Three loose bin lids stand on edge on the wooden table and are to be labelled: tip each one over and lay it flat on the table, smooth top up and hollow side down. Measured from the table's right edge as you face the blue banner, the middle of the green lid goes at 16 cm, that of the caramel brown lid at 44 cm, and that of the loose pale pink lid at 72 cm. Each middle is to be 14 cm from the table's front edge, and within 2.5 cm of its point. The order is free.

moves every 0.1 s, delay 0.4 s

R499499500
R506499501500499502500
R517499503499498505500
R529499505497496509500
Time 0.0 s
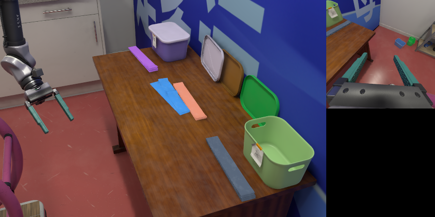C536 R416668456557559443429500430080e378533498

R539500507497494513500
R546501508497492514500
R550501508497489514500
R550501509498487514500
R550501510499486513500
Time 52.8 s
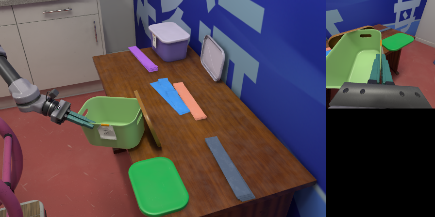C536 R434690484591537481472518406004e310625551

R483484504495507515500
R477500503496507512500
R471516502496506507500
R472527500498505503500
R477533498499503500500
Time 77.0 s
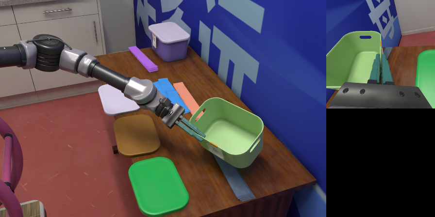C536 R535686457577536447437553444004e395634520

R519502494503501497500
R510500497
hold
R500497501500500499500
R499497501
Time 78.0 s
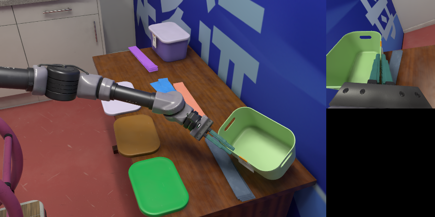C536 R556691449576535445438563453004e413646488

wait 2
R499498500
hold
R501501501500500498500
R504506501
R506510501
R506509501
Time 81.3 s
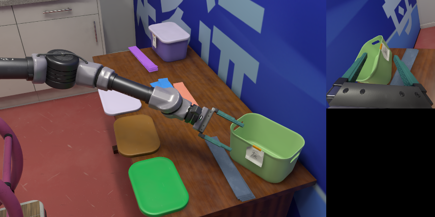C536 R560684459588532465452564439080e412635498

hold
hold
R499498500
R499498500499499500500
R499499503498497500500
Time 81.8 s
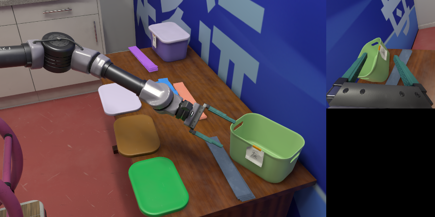C536 R553680458587533464451563440080e409627506

R498500506496494501500
R497502510493490501500e502486501
R497502512492488502500e503483500
R497502513491487502500e504483499
R496503515491486502500e504483497
R496504515490486502500
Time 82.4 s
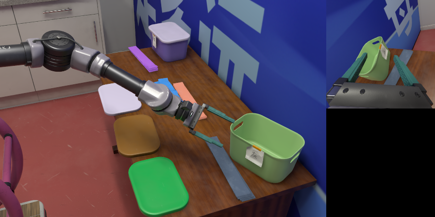C536 R553681460589533468454560434080e409626506

R496503515490486502500
R495504514490485502500
R495503514491485502500
R495504515491486502500
R495504515490486502500
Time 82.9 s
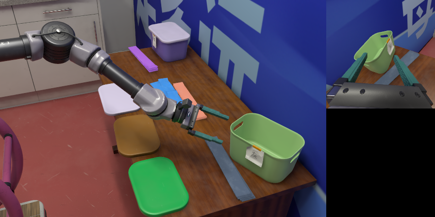C536 R552683468594532485471545416080e410618506

R495504514490486503500
R496503513490486503500
R495503514491486502500
R495504515491485502500
R494504515490485502500
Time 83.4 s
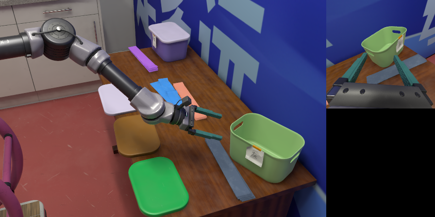C536 R550686475594535503493528404080e412615504

R494504514490486502500
R494504514491486502500
R496504512492487502500
R501506511493490502500
R507509510495493501500
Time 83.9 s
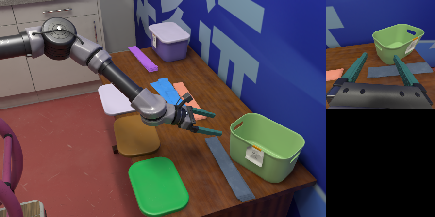C536 R547688483589541520517511402080e413613502

R514508509
R519506507499499500500
R522502507
R523499507
R523498507
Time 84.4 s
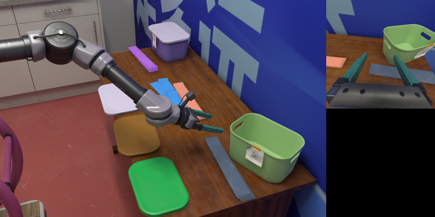C536 R549693488583547531534500406080e415615498

R523499507
R520499507
R515497505
R500492500
R485487495
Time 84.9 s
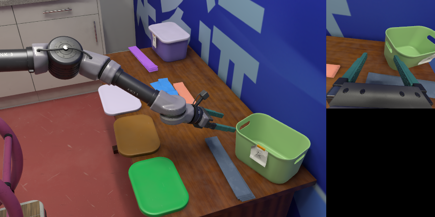C536 R560694492583547530534500406080e420623487

R471485491500499501500
R463490483499500503500
R458497476498500505500
R454504472497500506500
R453508469497500507500
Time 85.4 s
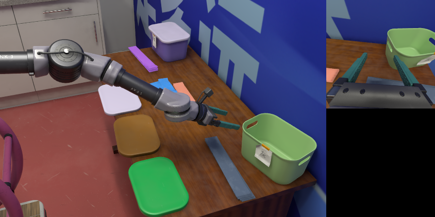C536 R562691492583547531535500406080e422624484

R452509468497500508500
R453509467497500508500
R453508467497500508500
R452509468497500509500
R452509468497501509500
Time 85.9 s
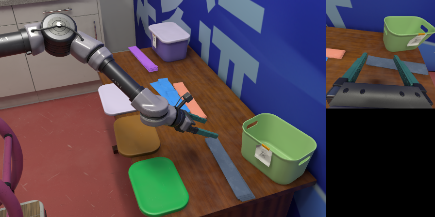C536 R540692479578555529535500406080e416608498

R452509467497501508500
R452508467497500508500
R453508467497500508500
R453508468497500508500
R452508468497500508500e502496495
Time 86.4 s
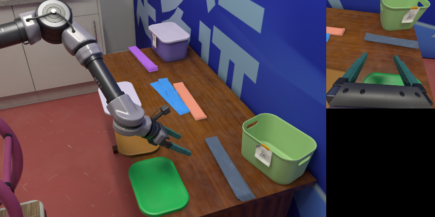C536 R515697462570567525534500406080e414598500

R453507467498500508500e503498494
R453508468498500508500
R455507470497500507500
R460506474497500506500
R467505478498500506500
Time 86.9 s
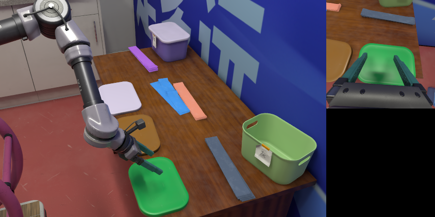C536 R490702446560577521534500406080e414593499

R475504483499500505500
R482502487499500503500
R489501493
hold
hold
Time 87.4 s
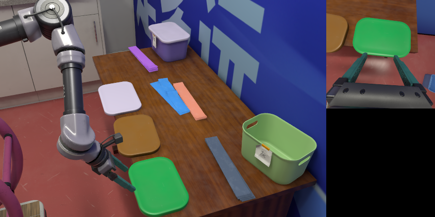C536 R470706432551584518533500406080e416592494

hold
R500509501
R501520502499501500500
R502526503e502525503
R505525504
R512516506
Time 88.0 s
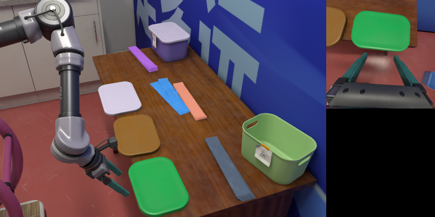C536 R467707429549585518533500406080e417593493

R520506508500500499500
R526499510
R529498510501500498500
R531498511
R531498511501500498500
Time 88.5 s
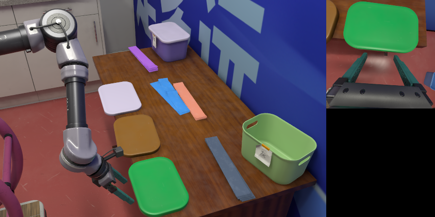C536 R471718431549586517533500405080e418603493

R532498512500500498500
R530498511500500498500e500508500
R520495508
R508491503
R494484498
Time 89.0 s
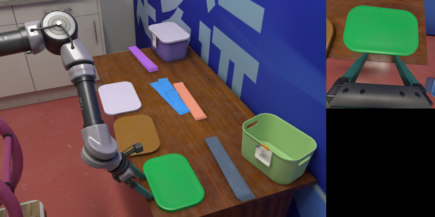C536 R487718437551584518533500406080e419604492

R483478496
R473474502500500501500
R466476513
R464484528
R465493538499500501500e474488537
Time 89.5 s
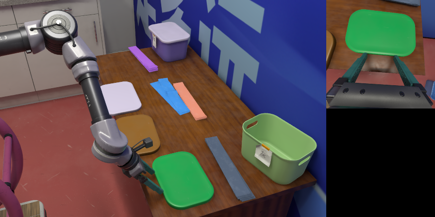C536 R492714438552583518533500406080e418604493

R466498543e470492539
R466499544500500501500e469492537
R466499544500500501500e468491535
R467499543e466491534
R467499543500500501500e464491532
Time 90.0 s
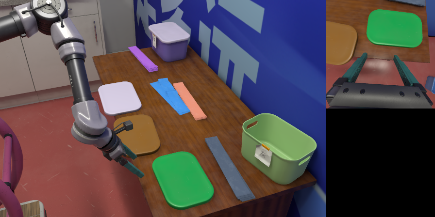C536 R476707451551584517533499406080e410592505

R466499543
R467498543500500501500
R469499541
R473499535
R477499529500500501500
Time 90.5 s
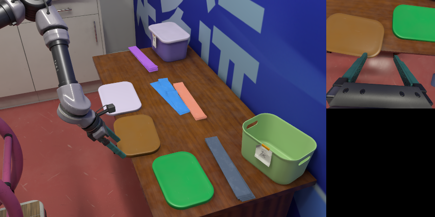C536 R461707471550585517532500405080e393588523

R482499522
R487499515
R493499508
hold
R499499500
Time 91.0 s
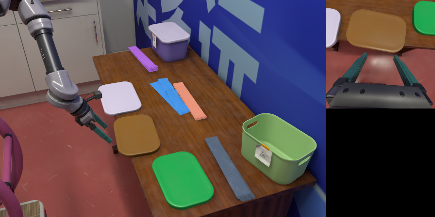C536 R445707492549586517532500405080e374583536

hold
hold
hold
R500499499
R500500498
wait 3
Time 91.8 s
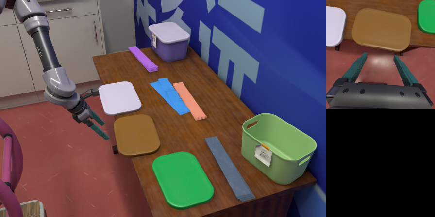C536 R443707495548586517532500405080e370582538

R502509501
R504519502
R507526502500499499500
R510524503
R515516505500500499500e505521501
R520506507500500499500e505511499
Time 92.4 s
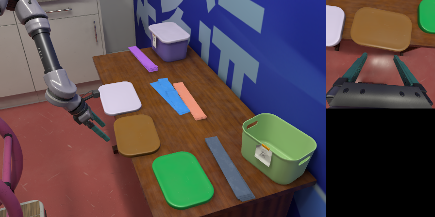C536 R444710495548586517532500405080e371584538

R526500509500500498500
R530499510501500498500
R531498511501500498500
R532498510501500498500
R532498511501500498500
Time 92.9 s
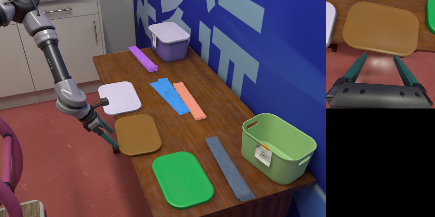C536 R452719498549585517533500406080e374595538

R529498509
R518495506500500499500
R505491502
R492483497
R481476495500500500500
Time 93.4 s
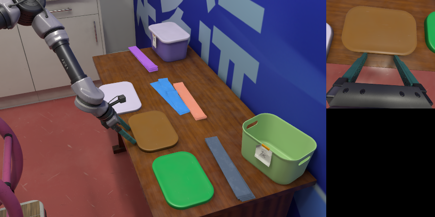C536 R468719503552583518533500406080e381596534

R471474504500500501500
R466478517
R465486530499500501500
R466495539
R467499544500500501500
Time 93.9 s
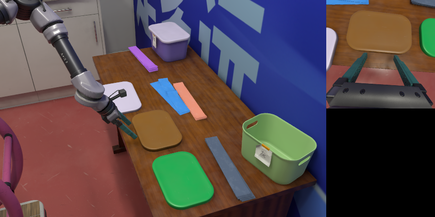C536 R467711503552583518533500406080e380591534

R467500543500500501500
R468498543
R467499544500500501500
R467499544
R468499543500500501500
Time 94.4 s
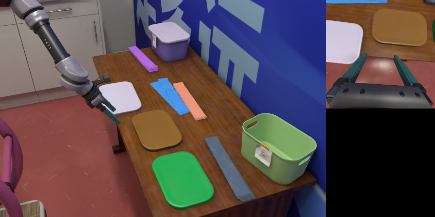C536 R450707521551584518533500406080e362581541

R468499542
R470499539499500501500
R473499536
R478498529
R483499522
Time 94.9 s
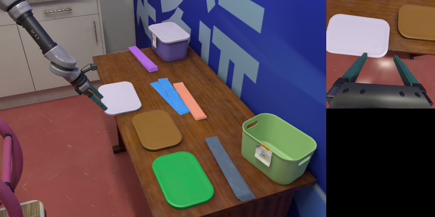C536 R433707545550585517533500406080e344577546

R488499515
R493499508
hold
hold
hold
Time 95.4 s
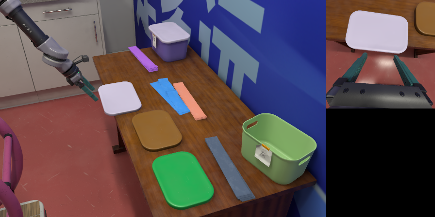C536 R422707561549586517533499406080e334573546

R500510501
R500521504
R502527506
R506524507501500500500
R514516507
R522506507501500499500
